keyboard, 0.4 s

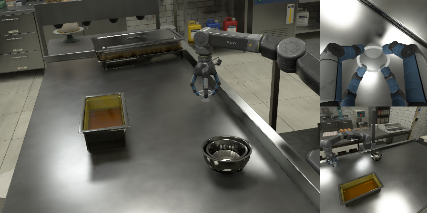R 159 644 1509, 0 100 0, -6 0 -100, 47, tips 0 -32 146, 32 0 146, 0 31 147, -31 0 147. Camera 684, -3 42 91, 100 7 0

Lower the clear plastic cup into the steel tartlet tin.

> r49 s3 x15
